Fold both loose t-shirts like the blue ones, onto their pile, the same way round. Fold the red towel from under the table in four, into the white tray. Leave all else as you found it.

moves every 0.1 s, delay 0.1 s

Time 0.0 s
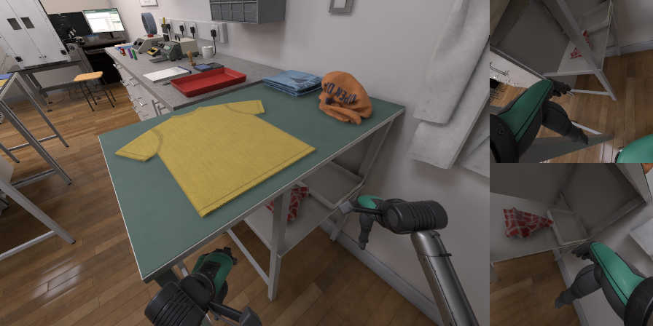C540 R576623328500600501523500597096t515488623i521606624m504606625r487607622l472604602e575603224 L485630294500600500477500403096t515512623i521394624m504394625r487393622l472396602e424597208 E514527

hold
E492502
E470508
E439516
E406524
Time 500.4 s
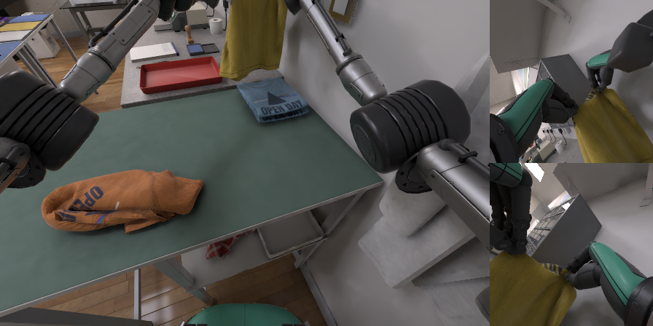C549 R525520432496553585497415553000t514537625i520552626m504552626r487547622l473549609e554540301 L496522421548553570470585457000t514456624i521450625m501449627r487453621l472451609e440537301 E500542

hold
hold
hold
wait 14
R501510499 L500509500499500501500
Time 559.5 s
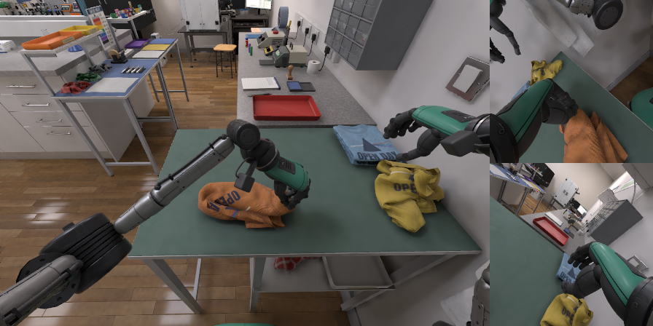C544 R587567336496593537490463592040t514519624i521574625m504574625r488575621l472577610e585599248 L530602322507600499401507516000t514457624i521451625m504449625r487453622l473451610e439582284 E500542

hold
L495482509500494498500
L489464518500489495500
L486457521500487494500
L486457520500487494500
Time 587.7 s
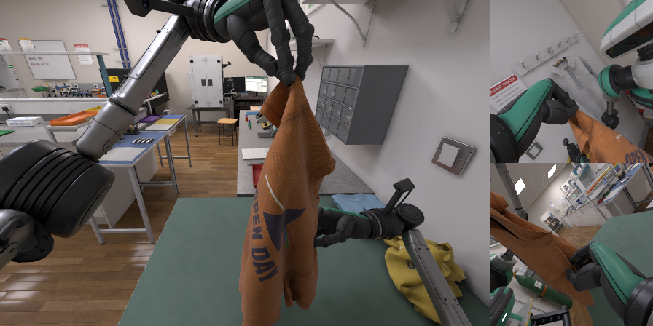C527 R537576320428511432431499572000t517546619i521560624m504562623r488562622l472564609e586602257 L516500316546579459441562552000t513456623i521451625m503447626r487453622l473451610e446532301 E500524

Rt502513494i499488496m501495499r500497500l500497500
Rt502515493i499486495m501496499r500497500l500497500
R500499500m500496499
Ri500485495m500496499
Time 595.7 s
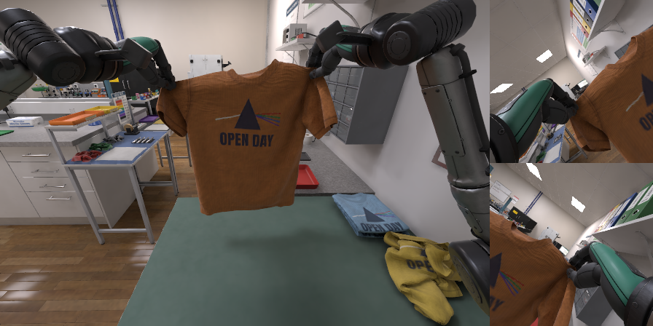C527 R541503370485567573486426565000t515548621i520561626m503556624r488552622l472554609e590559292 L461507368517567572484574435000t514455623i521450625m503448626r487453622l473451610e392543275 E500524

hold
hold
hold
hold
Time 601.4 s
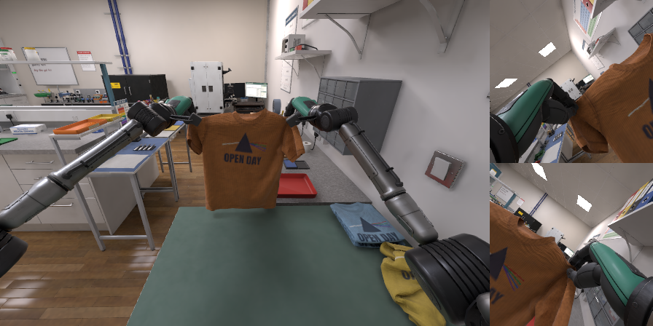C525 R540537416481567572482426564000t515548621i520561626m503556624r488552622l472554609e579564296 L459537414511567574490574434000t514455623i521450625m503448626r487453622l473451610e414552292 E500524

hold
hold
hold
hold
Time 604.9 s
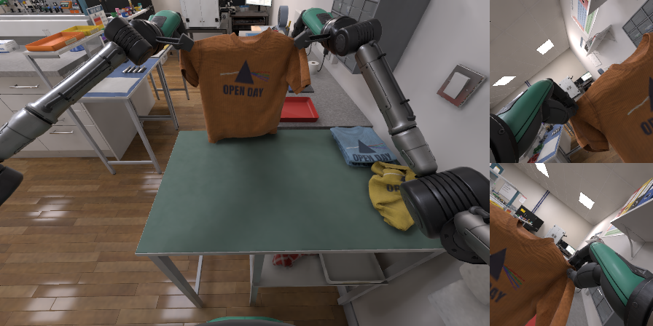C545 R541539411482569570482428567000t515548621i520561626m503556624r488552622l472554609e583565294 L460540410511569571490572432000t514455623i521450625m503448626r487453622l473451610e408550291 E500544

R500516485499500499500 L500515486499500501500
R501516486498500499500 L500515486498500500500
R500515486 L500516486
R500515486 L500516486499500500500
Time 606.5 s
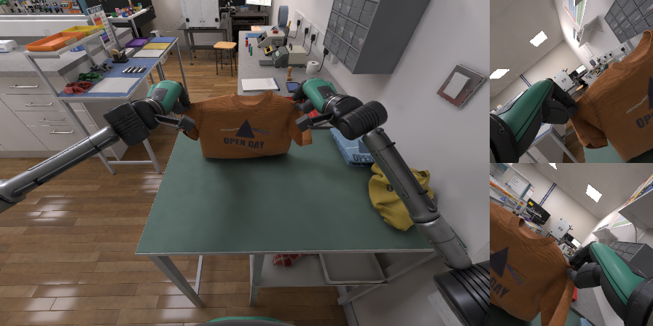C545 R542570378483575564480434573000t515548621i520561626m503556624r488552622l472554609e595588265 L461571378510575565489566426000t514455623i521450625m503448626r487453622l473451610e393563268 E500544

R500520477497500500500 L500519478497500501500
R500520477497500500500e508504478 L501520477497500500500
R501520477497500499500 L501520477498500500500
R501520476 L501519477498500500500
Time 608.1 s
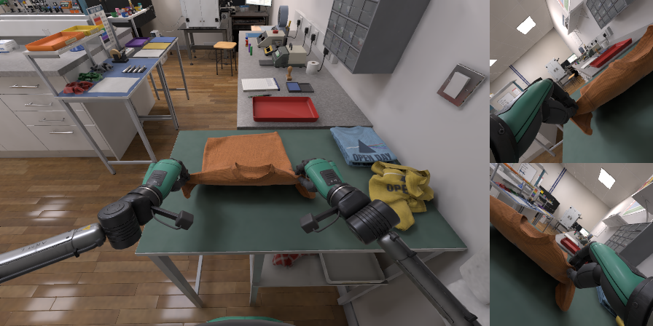C545 R542604338486584553478445581000t515548621i520561626m503556624r488552622l472554609e601592223 L462604339508584554487555418000t514455623i521450625m503448626r487453622l473451610e383563246 E500544

R500509488 L500509488
R500502496 L500503496499500500500
hold
hold
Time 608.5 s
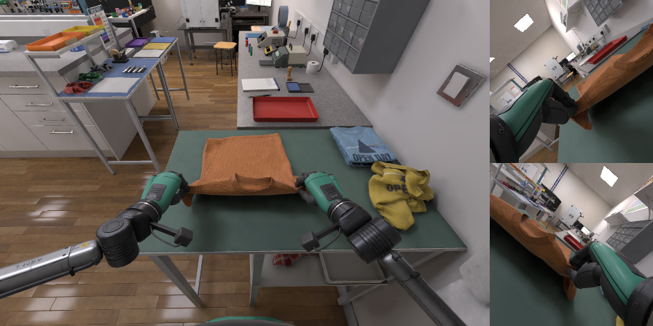C545 R543608332487585552478447582000t515548621i520561626m503556624r488552622l472554609e600591217 L462608333508585553487553416000t514455623i521450625m503448626r487453622l473451610e383562244 E500544

hold
hold
hold
hold
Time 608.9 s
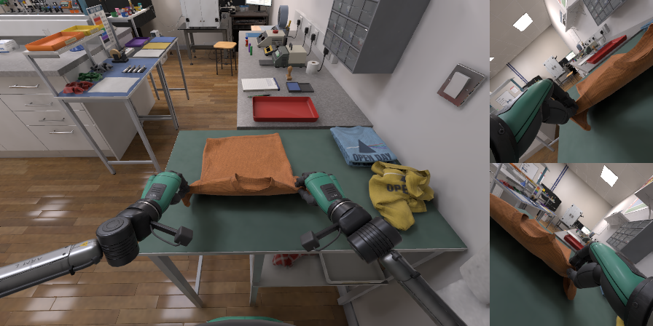C545 R543608332487585551478447582000t515548621i520561626m503556624r488552622l472554609e600591217 L462608333508585552487553416000t514455623i521450625m503448626r487453622l473451610e383562244 E500544

hold
hold
hold
hold
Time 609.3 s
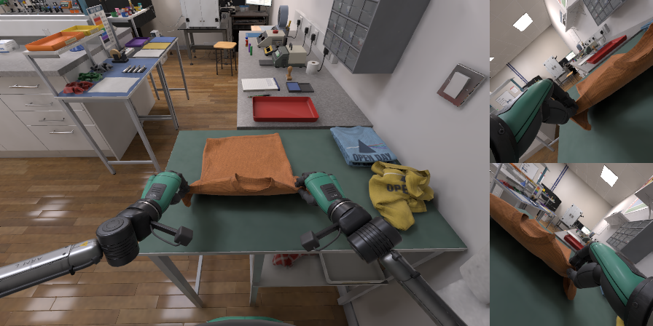C545 R543608332487585551478447582000t515548621i520561626m503556624r488552622l472554609e600591217 L462608333508585552487553416000t514455623i521450625m503448626r487453622l473451610e383562244 E500544

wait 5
R501505494501500501500 L500505495502500500500
R501510488503500501500 L500509491504500500500
R500512485505500501500 L500511488505500499500
R500511485505500501500 L500511488505499499500
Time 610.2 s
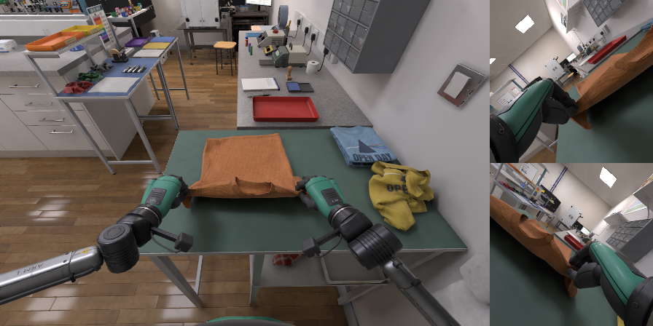C545 R543610330486584553479445581000t515548621i520561626m503556624r488552622l472554609e599591212 L462610331508583555487555418000t514455623i521450625m503448626r487453622l473451610e383563242 E500544

R500511485504500501500 L500511489505499499500
R501512486504500501500 L500511490504500499500
R501511487505500501500 L500510490504500499500
R500509487505500501500 L500508489505500499500
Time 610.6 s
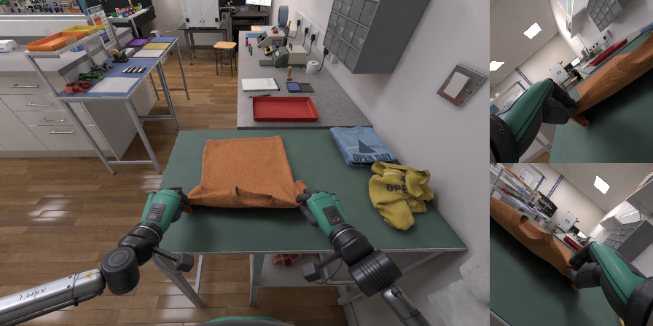C545 R543616323484579560480438576000t515548621i520561626m503556624r488552622l472554609e591589199 L462616326510579561488562422000t514455623i521450625m503448626r487453622l473451610e383566238 E500544

R500507486505500502500 L499507488506500500500
R500507486505500502500 L499507488505500500500
R500508487505500501500 L500507488505500499500
R501507488505500501500 L501507490505500499500
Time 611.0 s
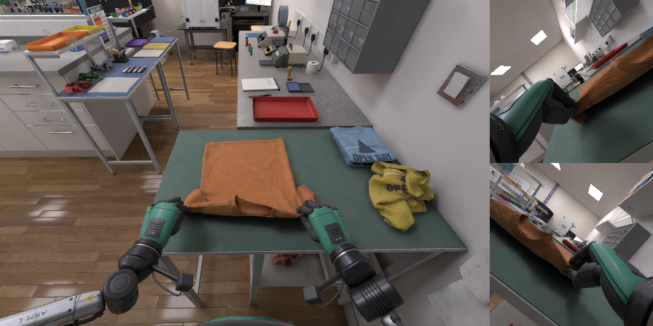C545 R543619318483574565481433572000t515548621i520561626m503556624r488552622l472554609e585588192 L462618322510574567488567427000t514455623i521450625m503448626r487453622l473451610e384567236 E500544

R500504493 L501505494
L500501498
R500500500
hold
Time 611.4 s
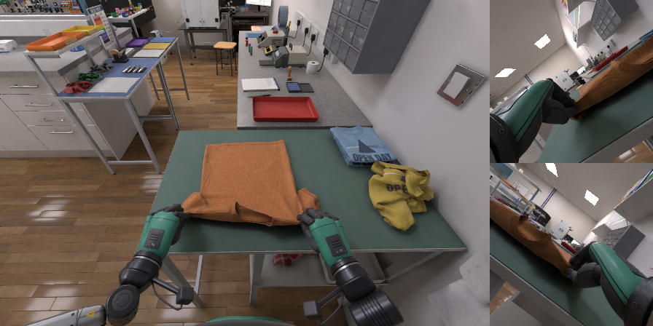C545 R543620315482571568481429568000t515548621i520561626m503556624r488552622l472554609e580586187 L462620319511571570489571430000t514455623i521450625m503448626r487453622l473451610e384568234 E500544

hold
hold
hold
hold
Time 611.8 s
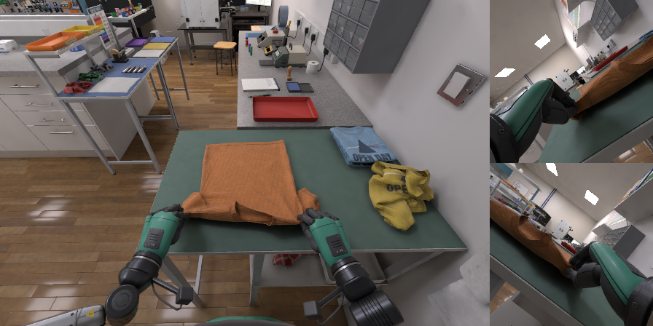C545 R543620315482571568481430569000t515548621i520561626m503556624r488552622l472554609e580586187 L462620319511571570489571430000t514455623i521450625m503448626r487453622l473451610e384568234 E500544

hold
Rt503518491i500480493r500501500 Lt505474487i499515493m501510495r500499500
Rt502507496i501488495m501500499r500505500l500505501 L500500499t503487493i499506496m501502497r500493500l498493501
Rt500489502i501500498m501507500r500511500l499509501 Lt502508500i501493500m501491499r500487501l498486500
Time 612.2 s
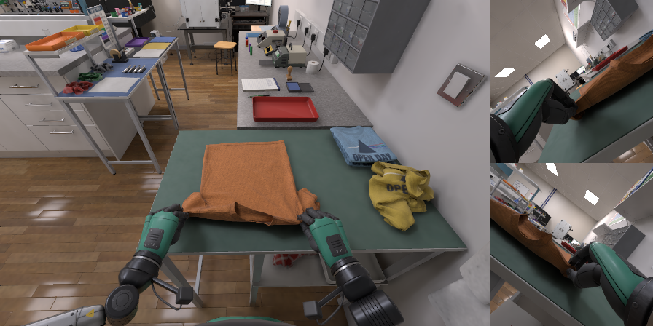C545 R543620315482571568481430569000t515548621i521561626m503556624r488552622l472555609e580586187 L462620319511571570489570430000t513455623i519449626m503448626r487453622l473451610e384568234 E500544

R500500499t499479503i500506499m501511501r500514500l500511500 Lt502519502i501486500m501487500r499482500l499482500
Rt499477504i499508500m500511502r500511500 Lt502521502i501486501m501487500r500486500l501488500
Rt500485502m500506501l501507499 Lt500514501i501486500m500491500r501492499l501493499
Rt500495501i500502500 Lt500504500i501491499r501496500l501496499
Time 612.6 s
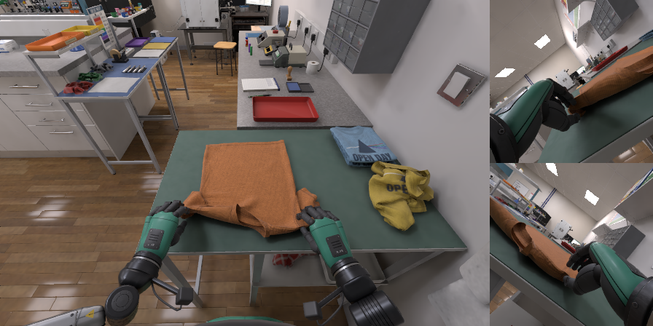C545 R543620315482571568481430569024t515528624i521567625m504567625r488567622l472566609e580586187 L462620319511571570489570430023t515472624i520435626m504434625r487434622l472433610e384568234 E500544

Rl500503500 Li501494499m500499500
Rt500501500m500499500 Li500498500m500501500r500499500
Li500501500
Li500503500
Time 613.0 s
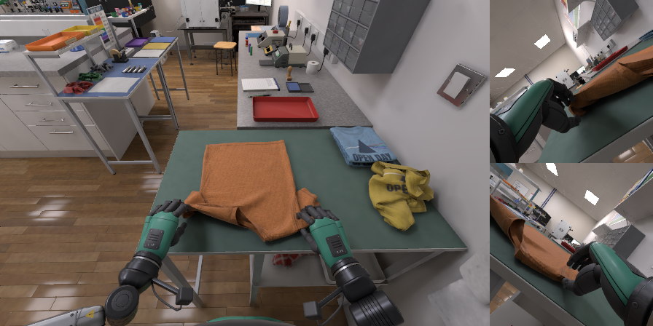C545 R543620315482571568482430569027t515526624i521567625m504568625r488568622l472570609e580586187 L462620319511571570489570430029t515474624i521429625m504432625r488432622l472430609e384568234 E500544

Li500503500
hold
hold
R502498498t500499500i500501500m500501500r500501500l500501500 L498498498t500501500m500499500r500499500
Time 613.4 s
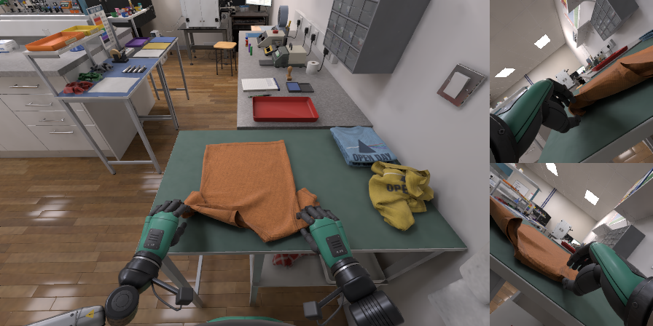C545 R543620315482571568482430569026t515526624i521567625m504567625r488568622l472570609e580586187 L462620319511571570489570430027t515474624i521432625m504432625r488432622l472430609e384568234 E500544

R507494493497500499500 L493494493
R510488492494501499500i500502500m500502500r500502500l500502500 L488489493498500500500t500502500i500499500r500498500l500498500
R509481500494503499500t500499500 L487482503495501501500m500499500r500499500
R507476508494506499500 L488477513494502501500i500498501l500499500
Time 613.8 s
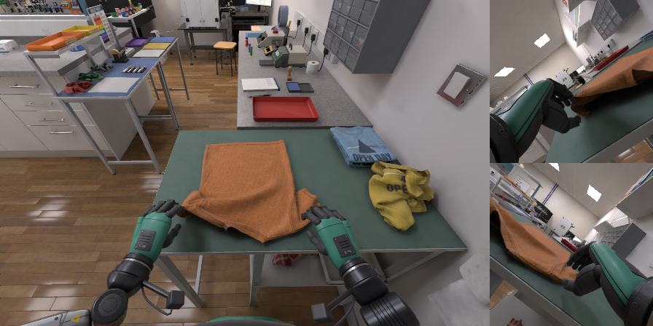C545 R546617313484575564482434573029t515525624i521569625m504569625r488569622l472571609e585583186 L458617317511573568489569428029t515475624i521432625m504431625r488431622l472429609e382563234 E500544

R506474513495507498500 L489475517493502501500
R505476517495506498500 L490477519492502502500
R503481523493505499500 L493482523492503502500i500501500
R502485527492504499500 L497485527491503502500
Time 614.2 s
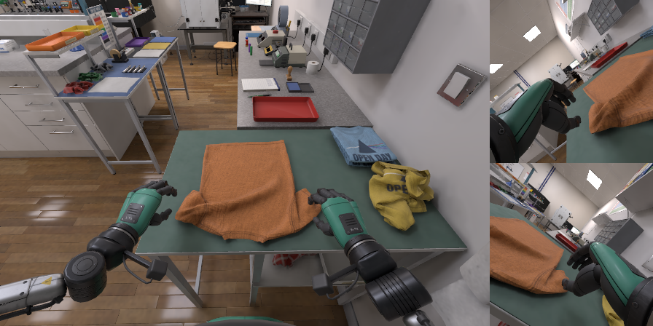C545 R549607319491581559487441579030t515524624i521569625m504569625r488570622l472572609e590585191 L454607325511580559484560422031t515476624i521430626m504431625r488430622l472428609e378549237 E500544

R502487529491504499500 L498487530490503503500
R502487530491504499500e509517553 L498487531490504503500
R501487530492503499500 L498487530490504502500
R501488530492503499500 L499487529490503502500
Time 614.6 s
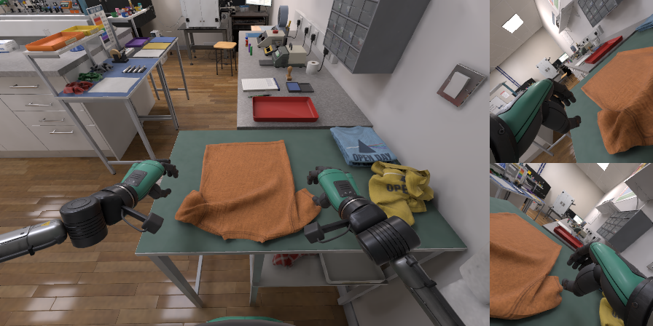C545 R549601331495588548491452587030t515524624i521569625m504569625r488570622l472572609e594594212 L453601337511588546478548415030t515476624i521431626m504431625r488430622l472428609e378548241 E500544

R502488530491504499500 L499488529490503502500
R501489526492503499500 L499489525491504502500
R500493515 L500494514
hold
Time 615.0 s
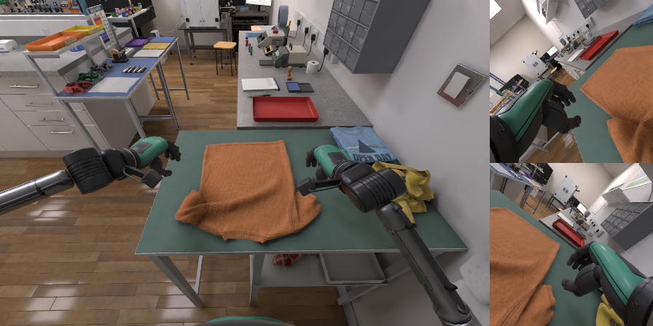C545 R550597342498593537494463593030t515524624i521569625m504569625r488570622l472572609e593598234 L452596348510594534473535410030t515476624i521431626m504430625r488430622l472428609e380552249 E500544

hold
L500499498500500500500
R501500500500501500500
hold
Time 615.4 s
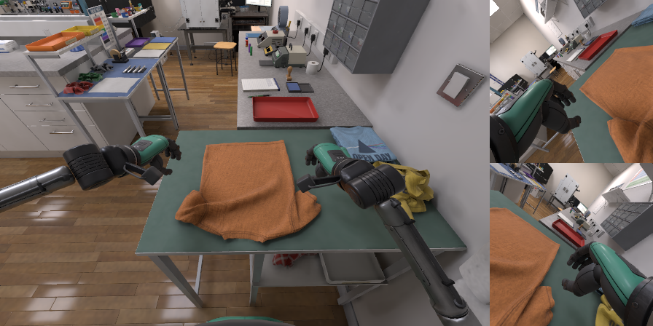C545 R550597343498593537495463593030t515524624i521569625m504569625r488570622l472572609e593598237 L452596349510594533473535410030t515476624i521431626m504430625r488430622l472428609e380553251 E500544

R500500501
hold
hold
R500499499 L500499498
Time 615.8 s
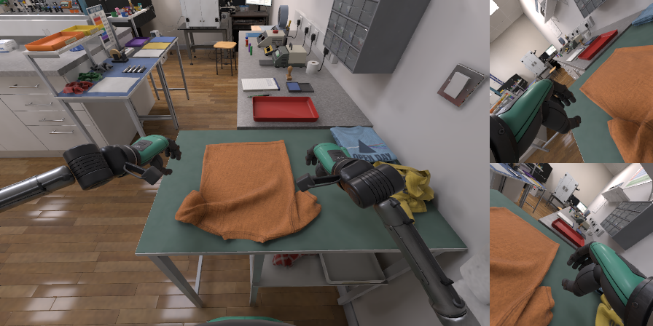C545 R550597343498593537495463593030t515524624i521569625m504569625r488570622l472572609e592598236 L452597348510594533473535410030t515476624i521431626m504430625r488430622l472428609e380553250 E500544

hold
hold
R486495499498492499500t500499500i500501500m500501500r500501500l500501500 L502498511498503501500t500501500i500499500m500499500r500499500l500499500e504501511
R472491498496485498500t500496500i500504500m500504500r500504500l500504500 L505496522495507502500t500503500i500497500m500497500r500497500l500497500
